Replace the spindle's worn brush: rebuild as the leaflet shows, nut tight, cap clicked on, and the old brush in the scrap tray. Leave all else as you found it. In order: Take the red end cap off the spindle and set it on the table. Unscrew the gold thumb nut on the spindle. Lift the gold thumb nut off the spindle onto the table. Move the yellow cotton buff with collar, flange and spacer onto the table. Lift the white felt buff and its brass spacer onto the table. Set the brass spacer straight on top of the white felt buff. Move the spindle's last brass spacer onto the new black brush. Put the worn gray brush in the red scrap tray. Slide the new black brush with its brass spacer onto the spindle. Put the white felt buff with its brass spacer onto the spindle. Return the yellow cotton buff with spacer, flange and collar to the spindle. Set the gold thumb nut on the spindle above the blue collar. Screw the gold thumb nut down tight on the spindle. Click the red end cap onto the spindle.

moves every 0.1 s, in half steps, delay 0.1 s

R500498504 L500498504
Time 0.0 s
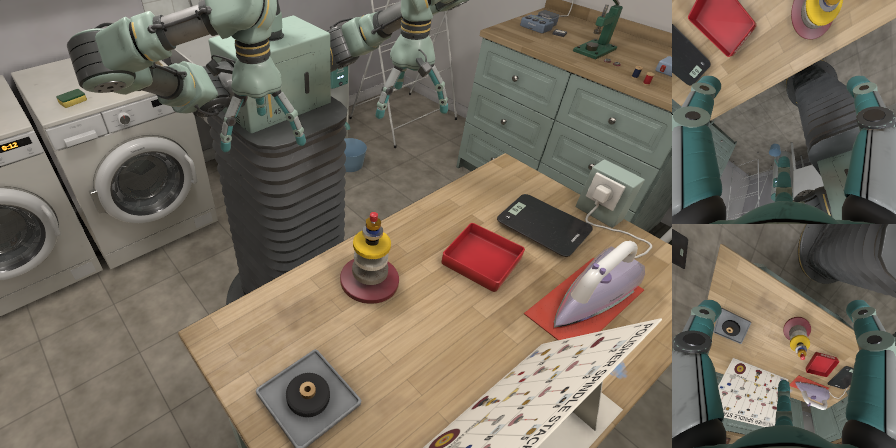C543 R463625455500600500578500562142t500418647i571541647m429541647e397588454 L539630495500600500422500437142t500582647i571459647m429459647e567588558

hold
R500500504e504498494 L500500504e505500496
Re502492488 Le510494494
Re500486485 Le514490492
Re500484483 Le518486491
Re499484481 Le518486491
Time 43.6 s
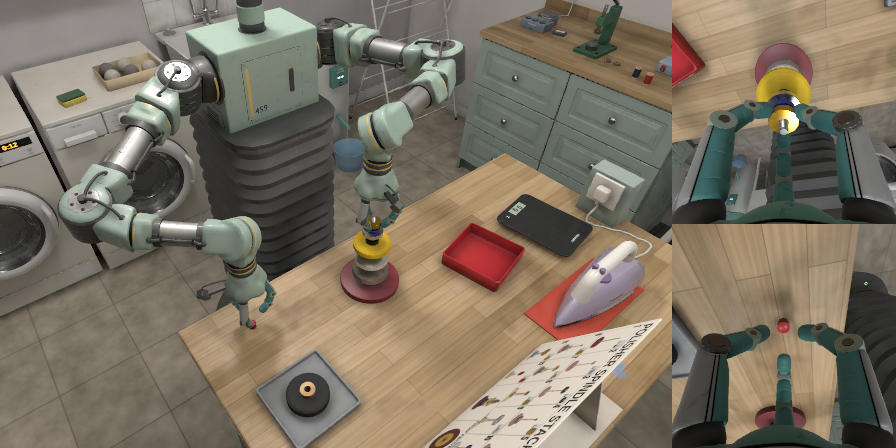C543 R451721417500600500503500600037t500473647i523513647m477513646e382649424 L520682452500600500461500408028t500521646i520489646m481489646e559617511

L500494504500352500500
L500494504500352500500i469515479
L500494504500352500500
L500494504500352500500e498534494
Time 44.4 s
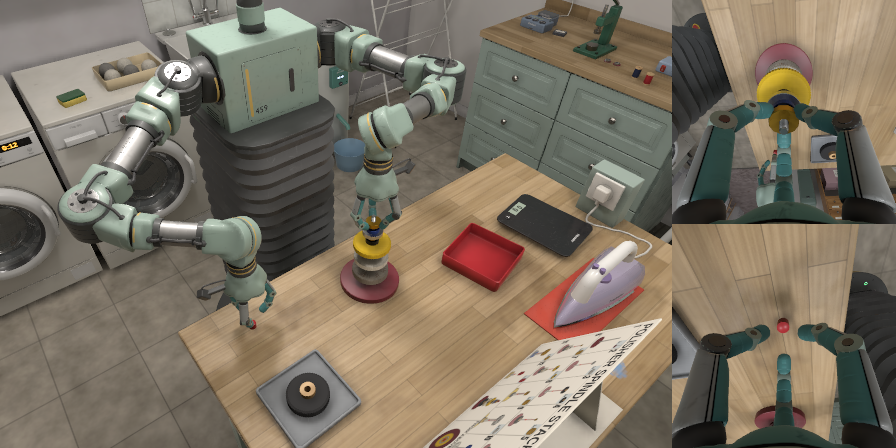C543 R451721417500600500503500600037t500473647i523513647m477513646e382649424 L521682452500600500597500475028t500521646i520489646m481489646e560628511

L500494504500352500500e493538494
L500494504500352500500
L499494503500354500500
L499494503500362500500
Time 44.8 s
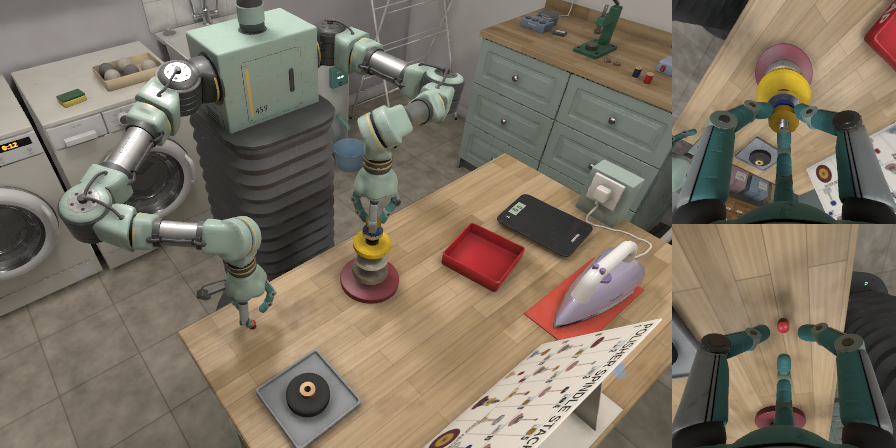C543 R451721417500600500503500600037t500473647i523513647m477513646e382650424 L521682452500600500582500557028t500521646i520489646m481489646e559634510

L500494504500400500500
L500494504500446500500
Lt500478489i471514482m527516482
Lt500483492i477511487m521513487
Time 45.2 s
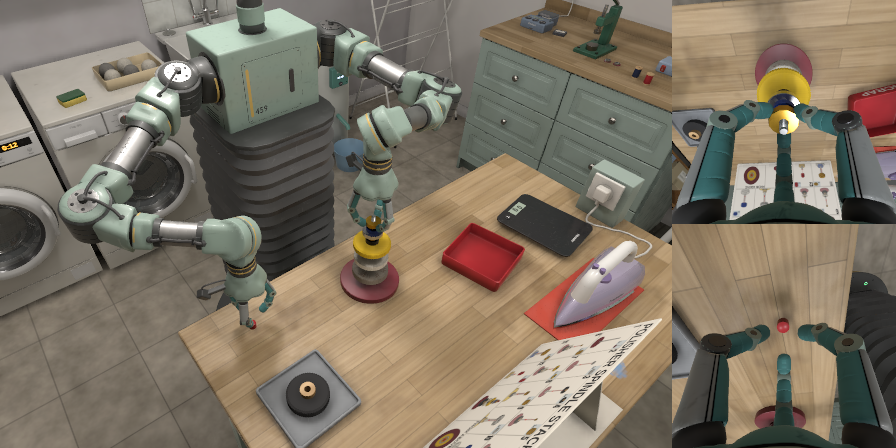C543 R451721417500600500503500600037t500473647i523513647m477513646e382650424 L520682452500600500541500591028t500521646i520489646m481489646e558637510

hold
hold
Lm522513487
hold
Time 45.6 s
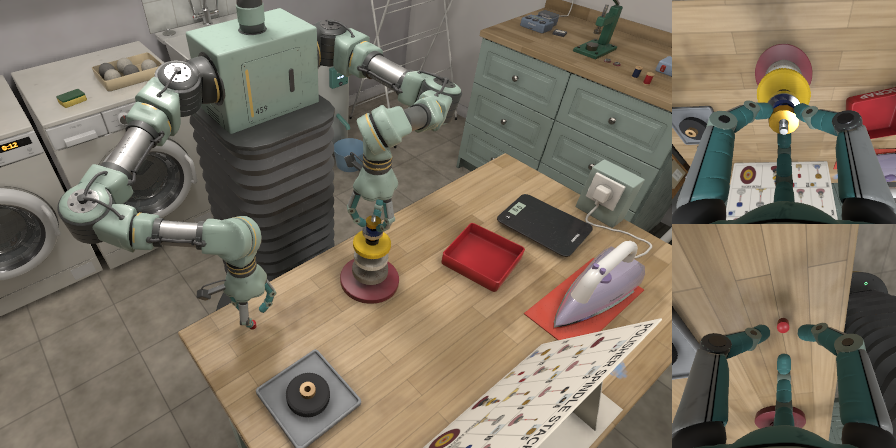C543 R451721417500600500503500600037t500473647i523513647m477513646e382650424 L520682452500600500541500591028t500521646i519489646m480489646e558637510

L501492504
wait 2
Lt500491496i488506494m512507494
L501492504500502500500t500499500i499500500m501500500
Lt500501500i501499500m499499500
L499494503500510500500t500503500i502499500m498499500
L499496503500548500500t500503499i502499499m497499499
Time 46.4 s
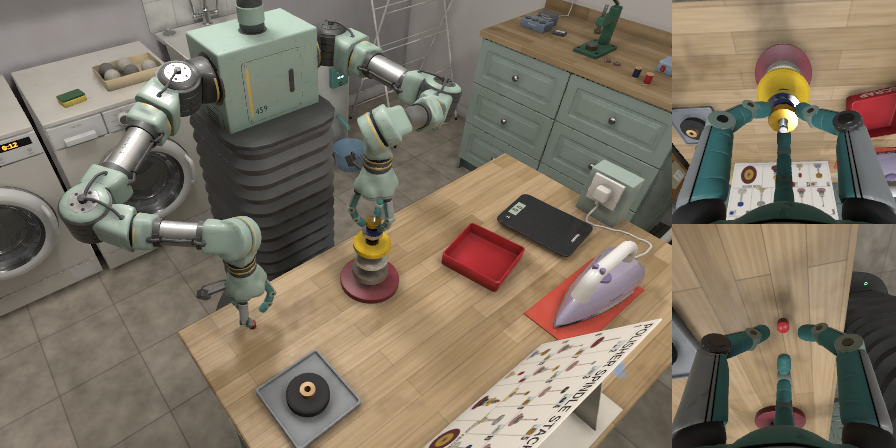C543 R451721417500600500503500600037t500473647i523513647m477513646e382650424 L521681452500600500542500591033t500524646i522487647m479488647e559636510

L499498503500592500500t500508500i506497500m493496500
L501498504500630500500t500508500i506497500
L501498504500644500500e503470501
L500498504500648500500
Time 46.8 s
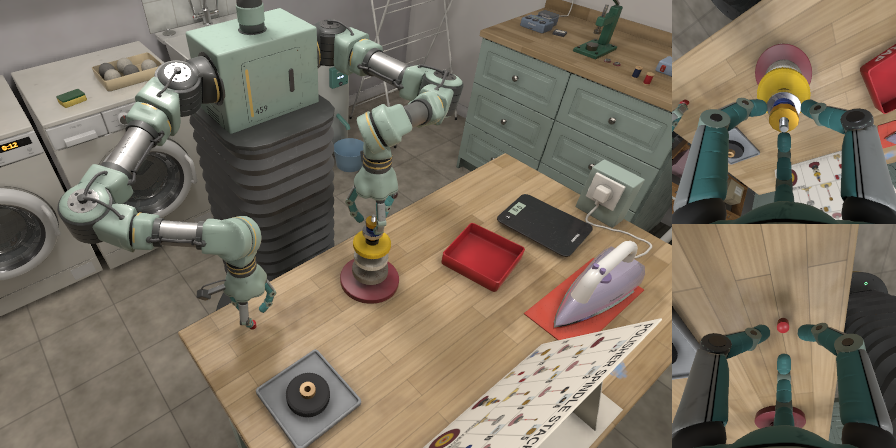C543 R451721417500600500503500600037t500473647i523513647m477513646e382650424 L521681452501600500587499549048t500532646i527484646m472484646e559631510

L500498504500648500500
L500498504500650500500
L500498504501650502500
L500496504501650502500
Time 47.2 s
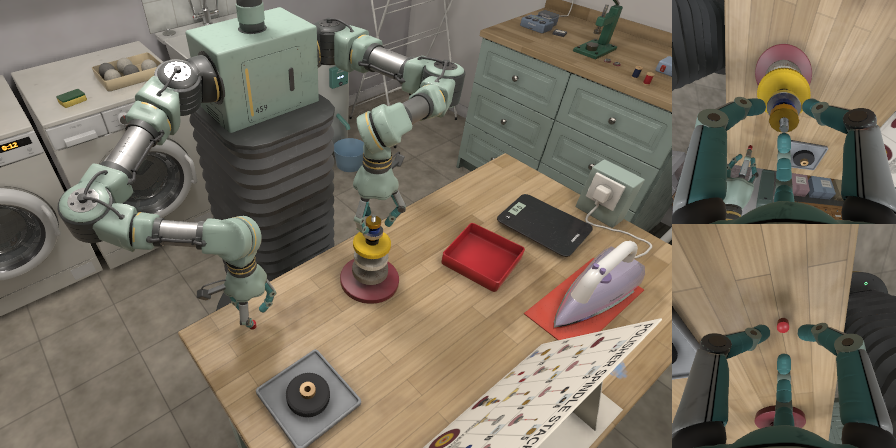C543 R451721417500600500503500600037t500473647i523513647m477513646e382649424 L520681452501600500594500465049t500533646i528484646m472484646e560626510

L501496502500648500500
L501498504498648501500
L501498504498648501500
L500498504500650500500e495478498
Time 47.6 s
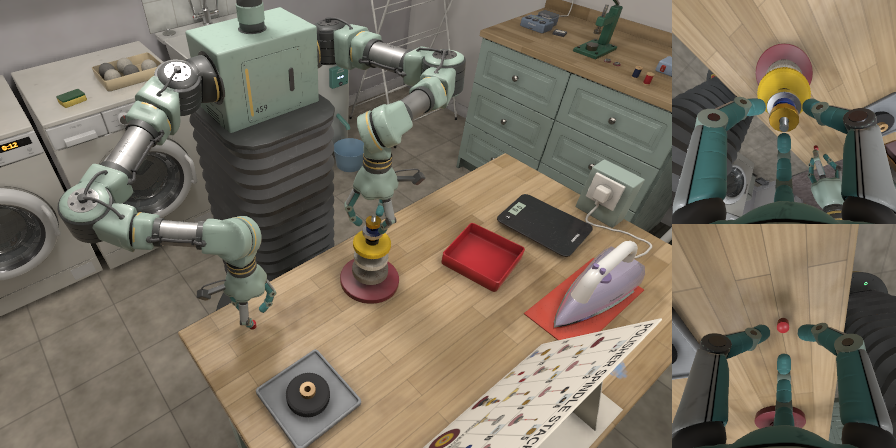C543 R451721417500600500503500600037t500473647i523513647m477513646e382649424 L520681452500600500534500406049t500533646i528484646m472484646e560620511

L500496504500650500500
L499496503500650500500
L501496502500650500500
L499498503500650500500
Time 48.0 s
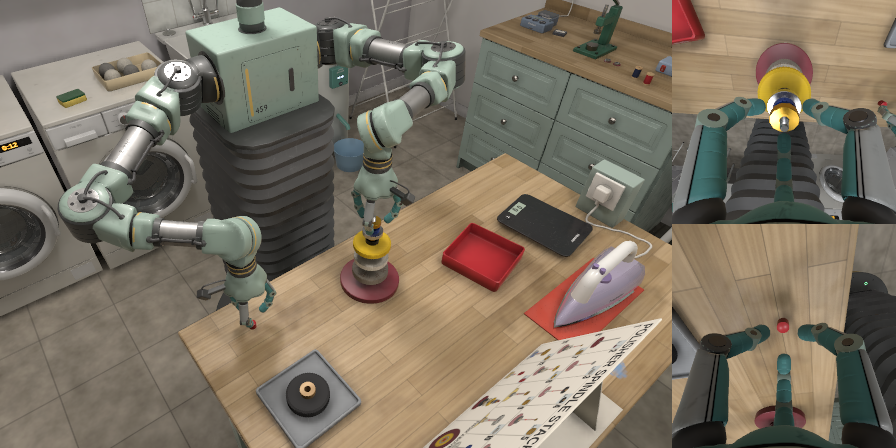C543 R451721417500600500503500600037t500473647i523513647m477513646e382649424 L520681452500600500450500414049t500533646i528484646m472484646e559615511

L500498504500648500500
L500498504500648500500
L501496504500648500500
L501498504501650502500
